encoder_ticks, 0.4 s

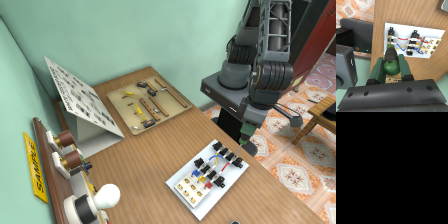R joints -44 14 108 1 56 -70, 363 291 1024, 2 4 -100, 92 39 4, 31. Torso joints 499. Base. Camera 796 447 1484, -41 -56 -72, -81 58 0
1553,2202,3282,2057,2681,1249,31,499,0,0,2048

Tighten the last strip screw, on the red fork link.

1538,2210,3287,2024,2674,1903,22,498,0,0,2048
